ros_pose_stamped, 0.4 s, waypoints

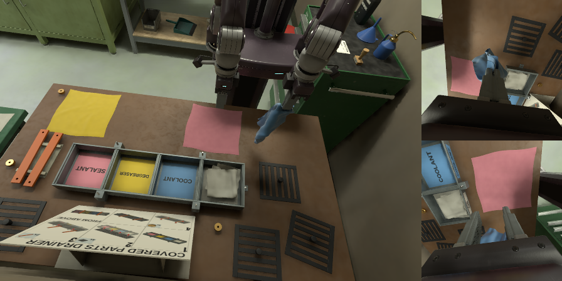R 367 -172 257, 1 0 -100, -100 1 -1, 43. L 397 47 301, 0 1 -100, 100 0 0, 2. Base. Camera 890 -208 812, -53 2 -85, -9 99 8
right_pose: {position: {x: 0.3673, y: -0.1722, z: 0.2571}, orientation: {x: -0.704, y: 0.710, z: -0.004, w: 0.006}}
right_gripper: {position: 0.0430}
left_pose: {position: {x: 0.3965, y: 0.0466, z: 0.3014}, orientation: {x: -0.706, y: -0.708, z: -0.002, w: 0.001}}
left_gripper: {position: 0.0023}
base: {forward: 0.0000, left: 0.0000, turn_left: 0.000}

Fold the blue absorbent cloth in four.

right_pose: {position: {x: 0.3581, y: -0.1797, z: 0.2483}, orientation: {x: -0.704, y: 0.710, z: -0.004, w: 0.005}}
left_pose: {position: {x: 0.3924, y: 0.0440, z: 0.2960}, orientation: {x: -0.706, y: -0.708, z: 0.000, w: -0.001}}
left_gripper: {position: 0.0014}
base: {forward: 0.0000, left: 0.0001, turn_left: 0.000}
